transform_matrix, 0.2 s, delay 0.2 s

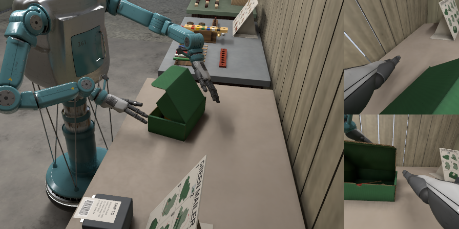R 446 -133 73, 31 54 -79, 94 -31 15, 30, tips 56 103 75, 27 144 96, 4 154 102. L 648 38 146, -21 -34 -92, -97 20 15, 29, tips 56 -104 74, 26 -143 97, 4 -153 102. Base. Camera 1067 -1066 777, -36 77 -53, 90 44 3
right matrix: 0.162 0.938 0.306 0.446 0.784 -0.311 0.537 -0.133 0.599 0.152 -0.786 0.073; gripper: 0.030; thumb: 0.056 0.103 0.075; index: 0.027 0.144 0.096; middle: 0.004 0.154 0.102
left matrix: -0.128 -0.969 -0.212 0.648 -0.919 0.196 -0.342 0.038 0.373 0.151 -0.916 0.146; gripper: 0.029; thumb: 0.056 -0.104 0.074; index: 0.026 -0.143 0.097; middle: 0.004 -0.153 0.102
base: 0.000 0.000 0.000

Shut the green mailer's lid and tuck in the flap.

right matrix: 0.161 0.938 0.306 0.446 0.784 -0.310 0.538 -0.133 0.600 0.153 -0.785 0.073; gripper: 0.031; thumb: 0.056 0.104 0.075; index: 0.026 0.146 0.095; middle: 0.004 0.153 0.103
left matrix: -0.136 -0.967 -0.217 0.650 -0.922 0.204 -0.328 0.033 0.362 0.155 -0.919 0.143; index: 0.027 -0.143 0.097
